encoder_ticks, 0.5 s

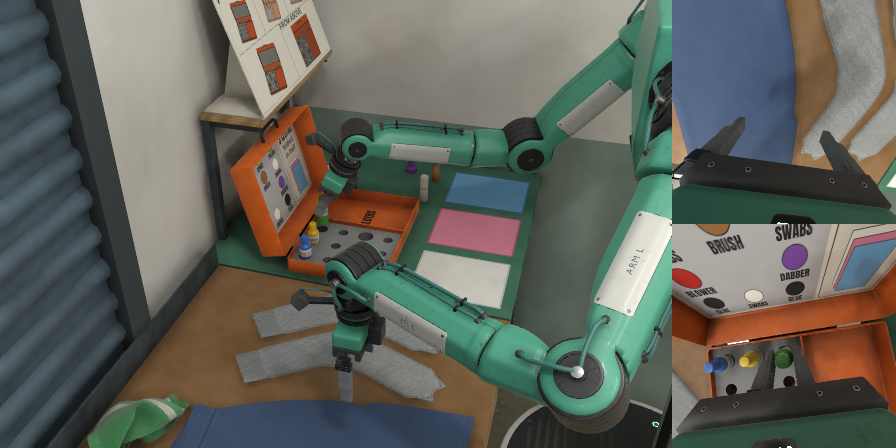R joints 37 -5 -21 62 0 -76 22, 762 -78 90, 41 0 -91, 0 -100 1, 25. L joints 22 53 -31 99 56 -92 26, 522 420 114, 0 0 -100, 0 -100 0, 110. Torso joints 771. Base. Camera 251 1264 999, 28 -78 -55, -95 -32 -3
2474,1996,1804,2756,2051,1186,2293,25,2295,2651,1698,3178,2683,1005,2340,110,771,0,0,2048

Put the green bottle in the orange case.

2474,1992,1802,2734,2049,1207,2296,20,2295,2651,1698,3178,2683,1005,2340,110,771,0,0,2048
